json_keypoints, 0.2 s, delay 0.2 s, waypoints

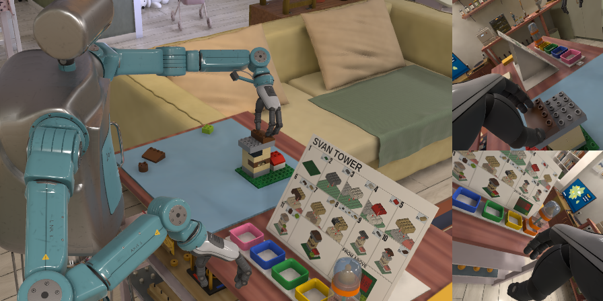R 383 -321 948, 0 0 -100, 100 0 0, 57, tips 15 10 124, 21 83 125, 4 83 125. L 567 341 959, -16 -17 -97, -50 86 -7, 39, tips 15 -17 124, 21 -71 124, 4 -72 124. Base. Camera 308 -1316 1852, 7 86 -50, 100 -8 1
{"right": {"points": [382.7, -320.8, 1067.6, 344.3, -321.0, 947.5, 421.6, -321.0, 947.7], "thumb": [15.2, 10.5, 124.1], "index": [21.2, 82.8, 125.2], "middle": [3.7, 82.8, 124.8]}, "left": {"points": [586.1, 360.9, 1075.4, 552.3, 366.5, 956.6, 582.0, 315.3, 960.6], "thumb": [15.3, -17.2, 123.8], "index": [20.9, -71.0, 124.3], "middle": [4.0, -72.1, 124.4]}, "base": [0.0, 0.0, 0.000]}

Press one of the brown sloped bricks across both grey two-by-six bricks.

{"right": {"points": [385.2, -321.9, 1067.2, 346.1, -321.7, 947.2, 424.1, -321.8, 947.2], "thumb": [15.4, 10.0, 124.1], "index": [21.1, 82.9, 125.2], "middle": [3.7, 83.0, 124.8]}, "left": {"points": [589.6, 352.9, 1063.4, 555.3, 358.8, 946.4, 576.9, 320.0, 946.6], "thumb": [15.7, -28.5, 122.8], "index": [20.9, -68.0, 124.3], "middle": [3.9, -71.9, 124.3]}, "base": [-0.1, 0.1, 0.000]}
